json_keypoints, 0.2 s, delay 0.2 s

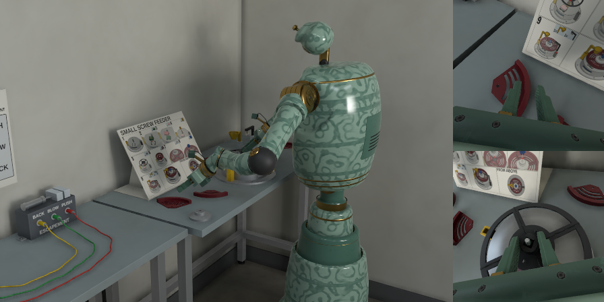R 412 11 115, 63 39 -68, 52 -85 0, 31. L 454 422 61, 74 20 -64, 26 -96 1, 26. Base. Camera -705 1923 784, 51 -81 -29, -84 -54 0
{"right": {"points": [336.9, -35.4, 196.6, 398.7, 32.7, 115.4, 425.4, -10.9, 115.2]}, "left": {"points": [364.8, 397.8, 137.4, 459.9, 399.7, 60.8, 447.8, 443.7, 60.5]}, "base": [0.0, 0.0, 0.000]}

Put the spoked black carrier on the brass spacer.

{"right": {"points": [337.1, -35.3, 196.1, 396.4, 37.1, 115.0, 428.4, -15.1, 114.8]}, "left": {"points": [372.3, 396.9, 122.2, 467.4, 399.6, 45.6, 454.9, 443.5, 45.3]}, "base": [-0.1, 0.0, 0.000]}
